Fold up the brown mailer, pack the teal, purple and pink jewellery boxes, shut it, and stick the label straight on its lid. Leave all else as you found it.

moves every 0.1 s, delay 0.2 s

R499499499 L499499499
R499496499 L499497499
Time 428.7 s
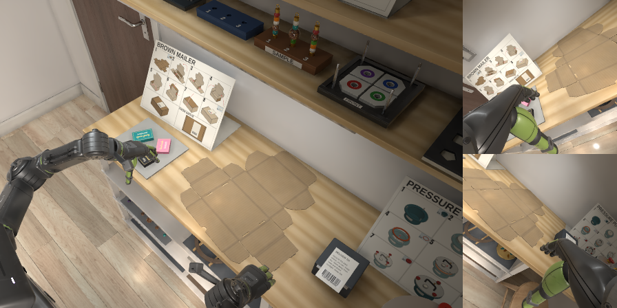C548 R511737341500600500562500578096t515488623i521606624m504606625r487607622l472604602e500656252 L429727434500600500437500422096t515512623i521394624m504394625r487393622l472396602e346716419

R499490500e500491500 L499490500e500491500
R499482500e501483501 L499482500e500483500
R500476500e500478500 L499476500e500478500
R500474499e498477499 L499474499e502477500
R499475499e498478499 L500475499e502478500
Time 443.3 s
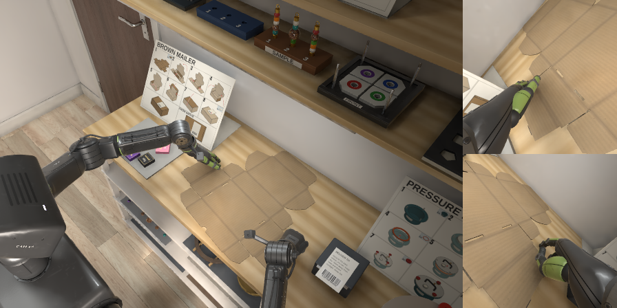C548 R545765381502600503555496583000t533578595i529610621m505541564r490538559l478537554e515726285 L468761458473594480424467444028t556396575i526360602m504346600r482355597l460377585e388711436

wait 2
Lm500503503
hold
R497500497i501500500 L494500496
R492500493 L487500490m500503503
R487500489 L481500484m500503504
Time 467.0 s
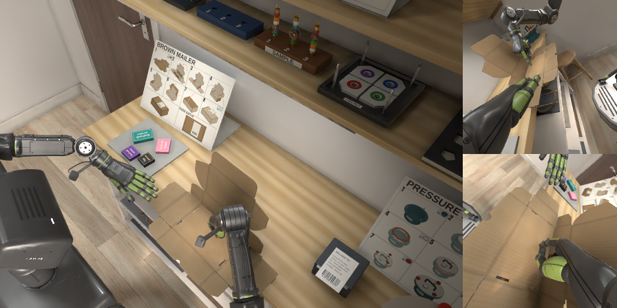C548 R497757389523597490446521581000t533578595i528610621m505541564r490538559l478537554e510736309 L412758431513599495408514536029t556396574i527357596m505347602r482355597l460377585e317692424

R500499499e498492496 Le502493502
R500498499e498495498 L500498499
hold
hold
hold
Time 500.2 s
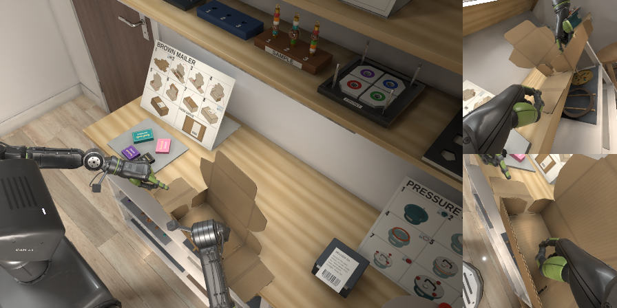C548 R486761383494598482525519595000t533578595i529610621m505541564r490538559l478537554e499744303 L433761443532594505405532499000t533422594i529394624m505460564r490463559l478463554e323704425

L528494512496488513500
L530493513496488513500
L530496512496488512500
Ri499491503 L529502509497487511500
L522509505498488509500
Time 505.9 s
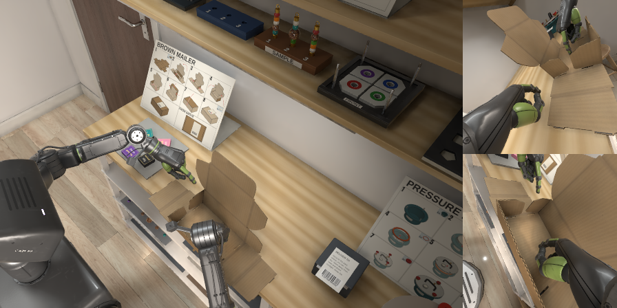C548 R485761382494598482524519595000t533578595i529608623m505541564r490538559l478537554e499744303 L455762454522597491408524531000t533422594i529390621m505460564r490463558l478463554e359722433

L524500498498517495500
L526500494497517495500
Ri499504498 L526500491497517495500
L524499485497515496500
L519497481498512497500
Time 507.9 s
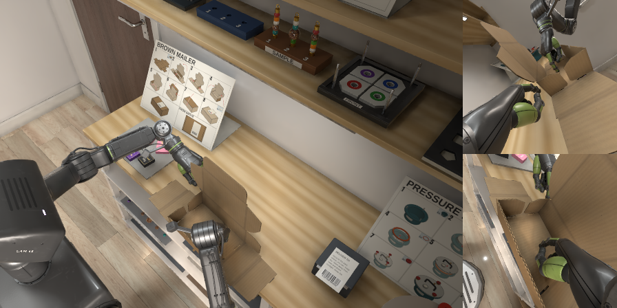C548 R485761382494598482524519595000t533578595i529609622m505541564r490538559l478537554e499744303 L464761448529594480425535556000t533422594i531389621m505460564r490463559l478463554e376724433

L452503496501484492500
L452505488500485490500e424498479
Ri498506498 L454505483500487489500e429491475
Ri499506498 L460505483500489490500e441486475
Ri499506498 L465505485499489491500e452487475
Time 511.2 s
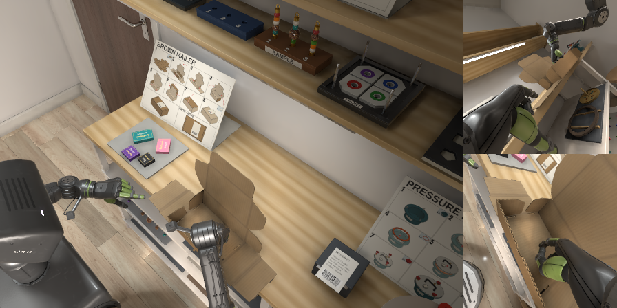C548 R485761382494598481525520595000t533578595i529610621m505541564r490538559l478537554e499744303 L414768431572569507430570514072t515512623i515394624m506456574r490460566l478461560e310730387

L505531493501500492500
L508533494501500489500
L513528500501499488500e536535483
L521519510501499485500e545534493
L525507516500500485500
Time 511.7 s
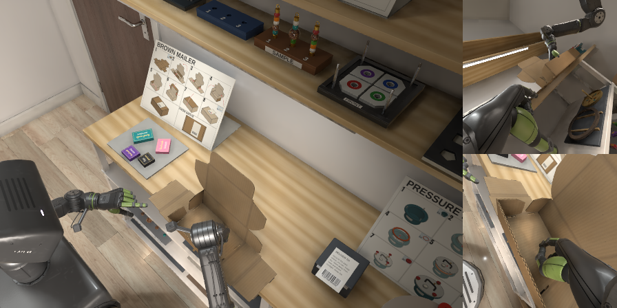C548 R485761382494598481525520595000t533578595i529610621m505541564r490538559l478537554e499744303 L418781429582556509443581515072t515513623i515394624m506456574r490460566l478461560e323745378

L518488513500504491500
L508473507500507498500t500499500
Ri499502500 L504467503500509501500
L506466501500510501500t500499501i500501501
L509466499501512502500e491487524
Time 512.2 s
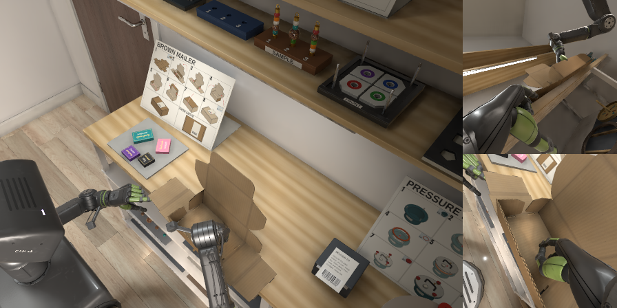C548 R485761382494598481524520595000t533578595i529610621m505541564r490538559l478537554e499744303 L425774434590544502457588519071t515512623i515395624m506456574r490460566l478461560e332750384

L511468496502512503500t500497501i500502501e492485527
L514470493502512505500
L517471490502512506500t500496501i500501500
L518472489503512507500t500492502i500505501m500500499r500500499l501500499
Ri499503499 L519474488504511507500t500485503i500512503m500500497r500500497l501500497
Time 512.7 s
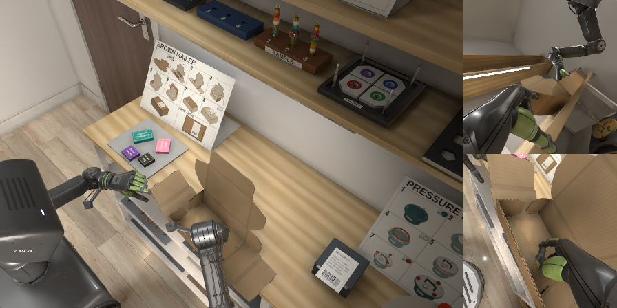C548 R485761382494598481525519595000t533578595i529610622m505541564r490538559l478537554e499744303 L432755429584552482456583533064t515508624i515401626m506456574r490460566l478461560e329743397

L521478485504510508500t500475502i501523502
L523481483505509510500t500478501i501521501m500500497r500500497l501500497
Ri499503498 L524482482506508511500t501474498i502524498m500500497r500500497l501500498e509482529
Ri500504498 L524484483505507511500t500510498i499487498m500501500r500500499l501500500e512482529
Ri499503498 L523488486505506512500t500520498i499475497m500500502r500500502l500500502
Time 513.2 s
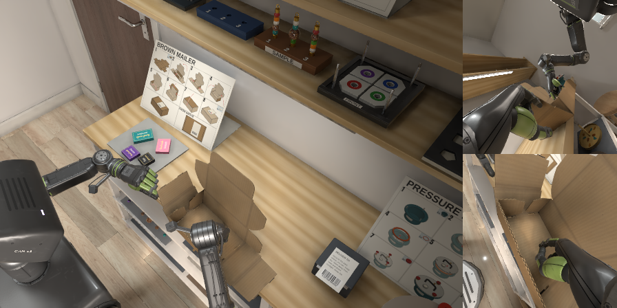C548 R485761382494598481525520595000t533578595i529610622m505541564r490538559l478537554e499744303 L441745421571566474450572547021t515479627i516430628m506456570r490460562l479461556e333734412

Ri499502499 L523491489505506514500t499501498i498493497r500501503
L523494491506504514500t500501499i499495497m500500504r500500502
Ri499501500 L523497492507503513500t500502499i500497499m500500503r500500502l500500502
Ri499501500 L522500492509501512500i500490500
Ri499500500 L522503494510500510500t500502500i500494501r500500502
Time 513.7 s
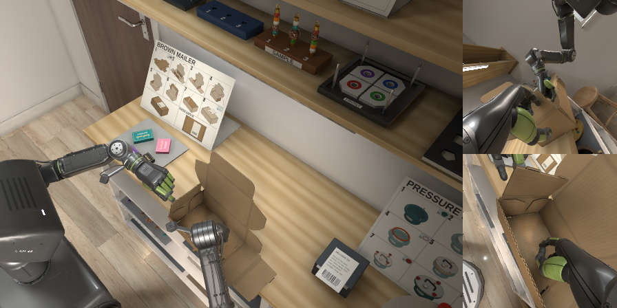C548 R485761382494598481524520595000t533578595i529610621m505541564r490538559l478537554e499744303 L453742415547585478438550560039t515490625i515416624m506457574r490460565l479461559e345727426

L520507496509500509500t500499500
L518510498508500508500i500502501
Ri499500501 L516511499507500507500t500490499i501514500m500500499r500499499l500500499
L513511499505500506500t501480498i502524498m500500497r500500497l500500497
L509510501503500505500t502470494i503532493
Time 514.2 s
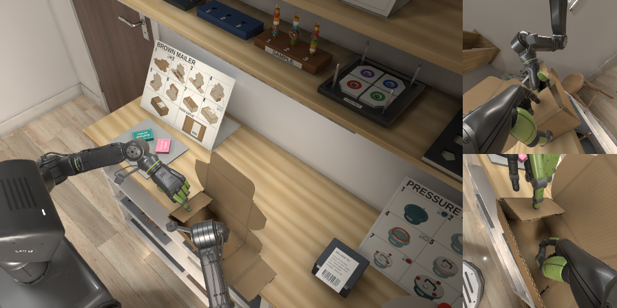C548 R485761382494598481524520595000t533578595i529610621m505541564r490538559l478537554e499744303 L461746413535593490432532566038t515489624i515416625m506456574r490460566l479461559e359726431

Ri499501500 L506510502501500504500t502474494i503529493m500500497r500500497l501499497
L505510503500500503500t499507501i499493501m500500502r500500502l500500502
L506511502499501502500t498507502i499492503
L506511503496501500500t498502501i499495502m500500501r500500501l500501502
L503507504493501498500t499496500i500506500m500500498r500499498l500500499
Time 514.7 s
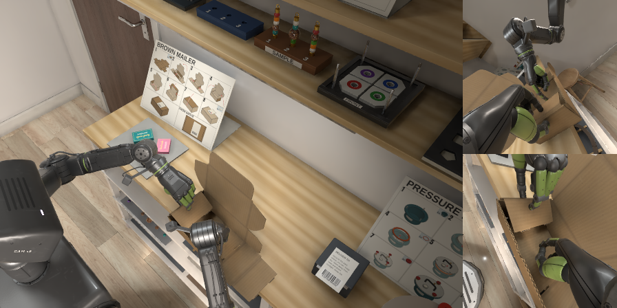C548 R485761382494598481525519595000t533578595i529610621m505541564r490538559l478537554e499744303 L464751414529595491431527567021t516479624i516428625m506456573r490460565l479461559e364726431

L500504505491501497500m500500497
L500504506492501498500l500500498
L501504504495501499500t500494499i500508498
Lt500494499r499500499
Lm500500499
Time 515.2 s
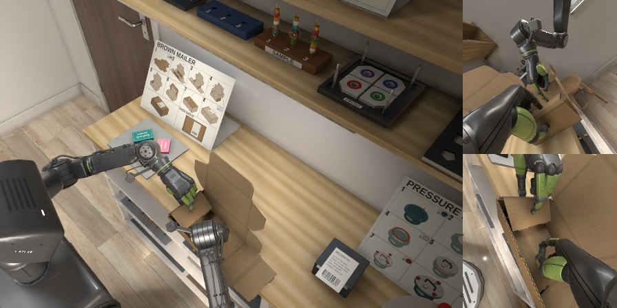C548 R485761382494598481525519595000t533578595i529610621m505541564r490538559l478537554e499744303 L464752415531593479434537565018t515476624i516431625m506456570r491459563l478461557e364729429

Lr500500499l501499499
Lm500500499r500499499
hold
L502502501503500503500
L503504500507500506500
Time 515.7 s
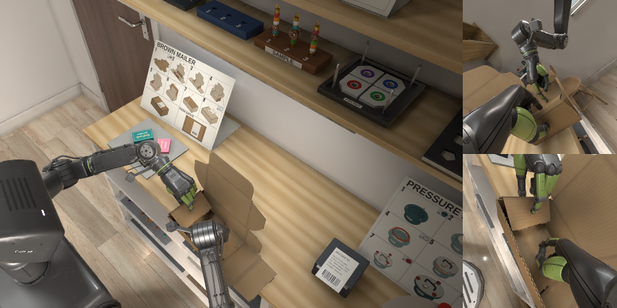C548 R485761382494598481525519595000t533578595i529610621m505541564r490538559l478537554e499744303 L464752415531593479433537565017t515476624i515431625m506456569r490459562l479460556e364729429

Ri499500500 L503505500508499508500m500500501r500501501l500500501
L502505500508499508500
L502505500508500508500
Ri498500500 L502506500508500509500
L502507500508500509500
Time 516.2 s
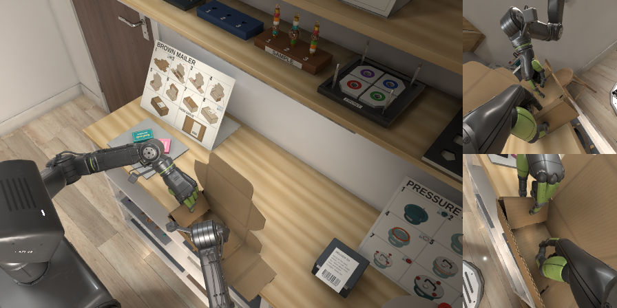C548 R485761382494598481525519595000t533578595i529610621m505541564r490538559l478537554e499744303 L464753415519598492429519568014t516474624i516434624m506457570r490460562l479460556e368725432

L502507500508500508500
L501507501505500506500
Ri498499501
hold
hold
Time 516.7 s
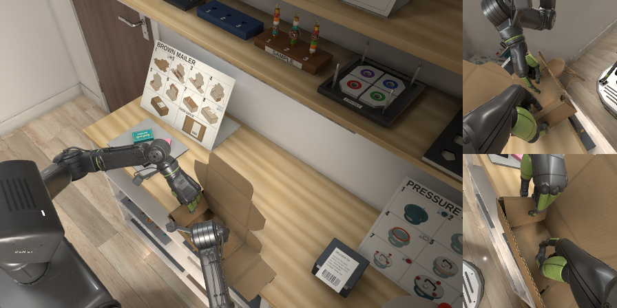C548 R485761382494598481524519595000t533578595i529610621m505541564r490538559l478537554e499744303 L465754415508600503428504569013t516474624i516435624m506457570r490460562l479460556e374722434

L499504502496500497500
L498503503492500493500
L498502503491500491500
L499501503491500491500t500496499
L499500503490500491500t500494499i500505500
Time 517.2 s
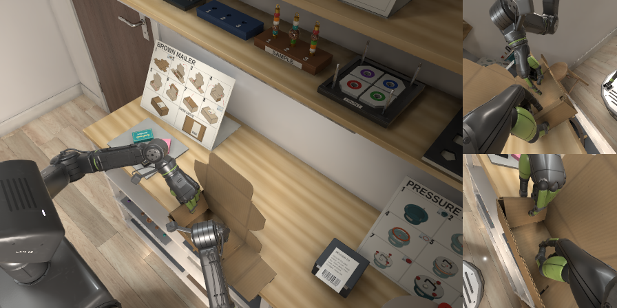C548 R485761382494598482524519595000t533578595i529610622m505541564r490538559l478537554e499744303 L464754416517598494429516569013t515474623i515434624m506457570r490460562l479460556e369725433

Ri499500500 L499499502491500491500i501506499e487506495
L500499501494500494500t500492499i501508499r500499499l500500499
Lt501490498i501510498m500500499
Lt501489497i501511497
Ri499500499 Lt501486497i501512497r500500499
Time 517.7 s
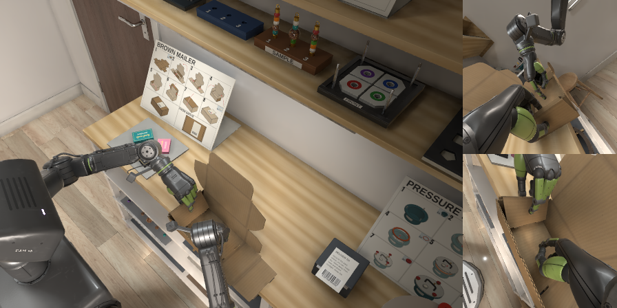C548 R485761382494598482524519595000t533578595i529609622m505541564r490538559l478537554e499744303 L464753416528594482432532566011t515473624i516436625m506457569r490459562l478460556e365727431

Lt501485497i501512497m500499499
Ri499501499 Lt501484496i502512496r500500499l501500499
Ri499501500 Lt501484496i502512496
L502501499501500500500t501484495i502513495m500500499r500499499
L503504498502500501500t501483495i502513495m500500498r500499498l500499498
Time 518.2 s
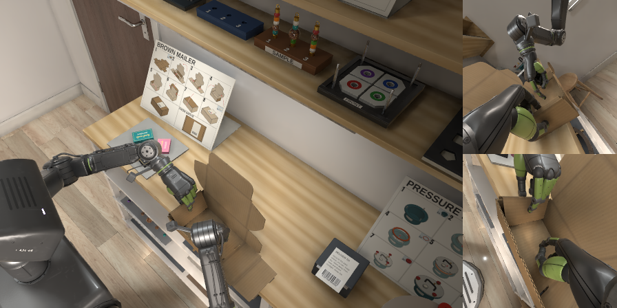C548 R485761382494598481525520595000t533578595i529609621m505541564r490538559l478537554e499744303 L464753416528595483432532566009t515471624i516439624m506456568r490459561l479460555e364727431

L503508497503500503500t501483495i502514495m500500497r500499497
Ri499500501 L503511497503500504500t501486496i502511496m500500497l500500498
L503514497503500504500t501488497i502509497r499499498l500499498
Ri499499501 L503517497503501505500t501490497m500499498r499499498
L503519497503501505500t501491498i501509498
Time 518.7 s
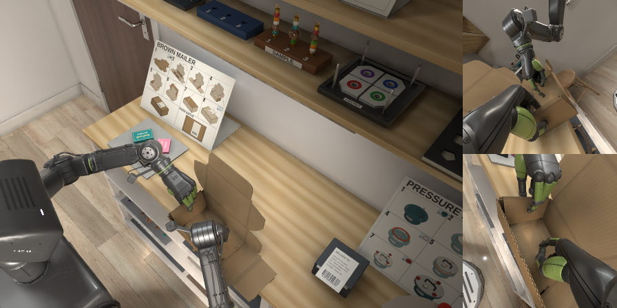C548 R485761382494598481525520595000t533578595i528610621m505541564r490538559l478537554e499744303 L464754416524596488430525567007t515469623i516439624m507456564r490458558l478459552e366726431

Ri500499501 L503517498t501491498i501508498
hold
L501515499t501490498
Li501507498m500500501
Ri500498500 L501516499t501491498
L501518499
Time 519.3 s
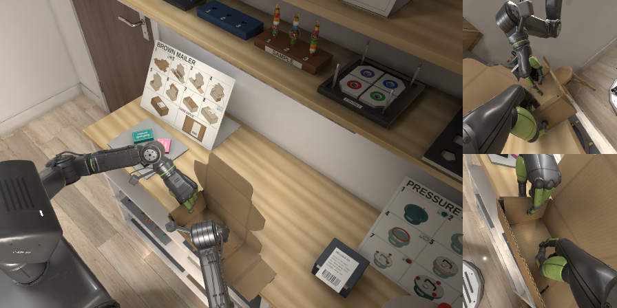C548 R485761382494598481525519595000t533578595i529610622m505541564r490538559l478537554e499744303 L464756416521597491430521568010t515472623i516439624m507454562r490457556l478458551e367726432

Ri500499500 L501519499
hold
hold
Ri499498501 L501513499503500505500t501486497i501510497m500501503
L501508498506500509500t502476493i503519493m500501504
Ri499498501 L502502498507500510500t504468488i505527488
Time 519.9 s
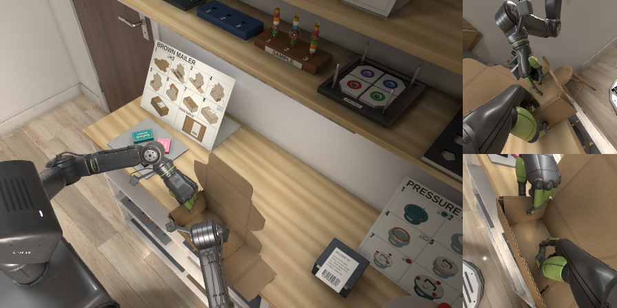C548 R485761382494598481525520595000t533578595i529611621m505541564r490538559l478537554e499744303 L464756416521598492430520568011t515473623i516439624m507454560r490457556l478458551e368725432

L502498499507500509500t504468487m500500502
L501498499t504467486i505527487
Li505526488
Lt504466485
hold
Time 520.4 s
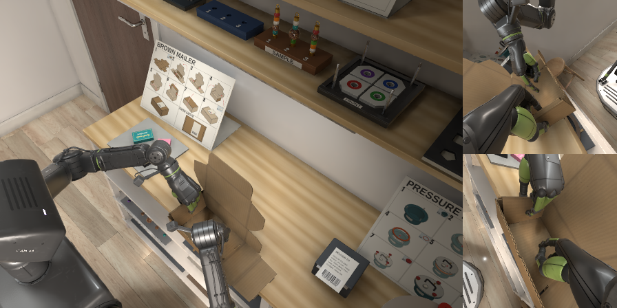C548 R485761382494598482524519595000t533578595i529609622m505541564r490538559l478537554e499744303 L465756416508600502428504569008t515472624i516442623m507455563r490457556l478458551e373722434

Ri498500500 L500499500501500501500
hold
hold
L500497500496500496500
Ri498500500 L499496501493500493500
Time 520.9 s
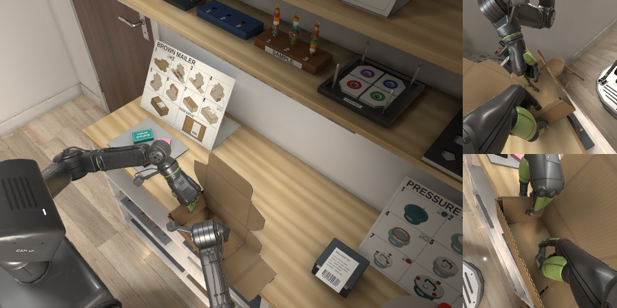C548 R485761382494598482524519595000t533578595i529609622m505541564r490538559l478537554e499744303 L464756416508600502428504569008t515471624i516441623m507455563r490457556l478458551e373722434

Ri498501500 L499495501491500491500
L499494501491500491500
L499493500491500490500
L499493500492500491500
L500493500495500494500
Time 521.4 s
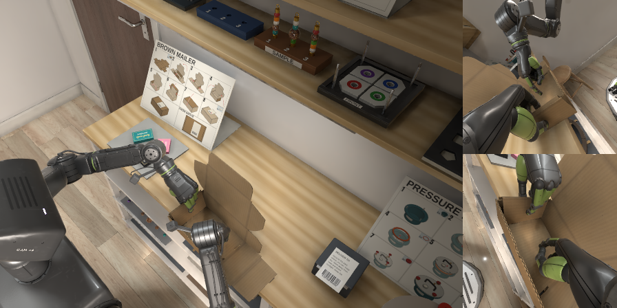C548 R485761383494598482524519595000t533578595i529609622m505541564r490538559l478537554e499744303 L464755416523596487430526567008t515471624i516441624m507455563r490457556l478458551e366726431

Ri498502499 L501494499t504468487i505528486
hold
Ri499502499
hold
Ri499501500
L501495498t505471488i504524488
L501498498501501501500t504476491i503519491m500500499l500500499
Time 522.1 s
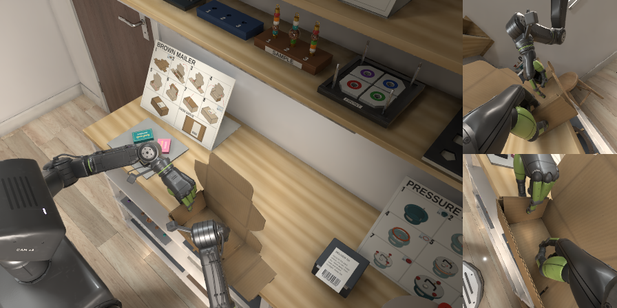C548 R485761383494598482524519595000t533578595i529609621m505541564r490538559l478537554e499744303 L464754416528595483432532565008t515471624i517441624m507455563r490457556l478458551e364728430

L502502497502501503500t503480493i502516493
Ri499501500 L502505497503500504500t503483495i502513495
L501508496504500504500t502485496i500511496
Ri499501500 L502512497504501504500t503486496i502509496
Ri499501500 L502515497504501505500t503487497i501508497m500500501
Lt501488497
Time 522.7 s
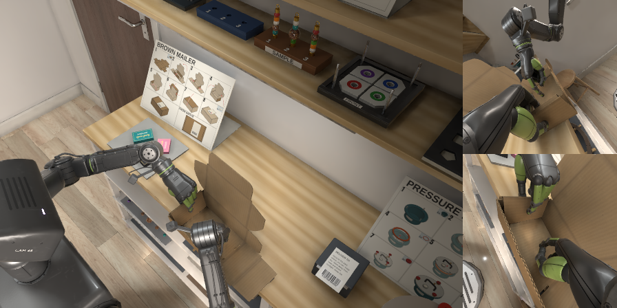C548 R485761382494598481525519595000t533578595i528610621m505541564r490538559l478537554e499744303 L464755416524596488430526567009t515472624i516441624m507455561r490457556l478458551e366727431

Li501508498
Lt501489497i501507498
Ri500499501
L501515498t501489498
L501518498
L500520498
Ri500501500 L500521498
